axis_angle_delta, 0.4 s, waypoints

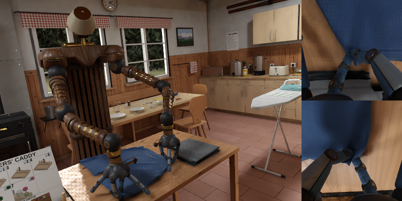R 857 -196 821, -1 0 -100, 71 -71 -1, 2, tips 0 -10 180, 146 0 158, 0 11 180, -146 0 158. L 757 216 822, 0 1 -100, -67 -74 0, 1, tips 0 11 181, 143 0 160, 0 -10 182, -148 0 156. Base. Camera 1796 -564 1481, -82 53 -20, 56 82 -10

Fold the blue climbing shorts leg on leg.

right position: 0.0 0.0 0.0; gripper: 0.0; thumb: 0.0 1.4 -0.7; index: -0.2 0.0 0.2; middle: 0.0 -2.2 -0.9; ring: 0.2 0.0 0.2
left position: 0.1 0.0 -0.2; rotation: -0.46 -0.85 0.26 0.4; gripper: 0.0; thumb: 0.0 -3.3 -2.3; index: -0.5 0.0 0.4; middle: 0.0 4.7 -3.9; ring: 0.7 0.0 0.6
base: 0.0 0.0 0.0
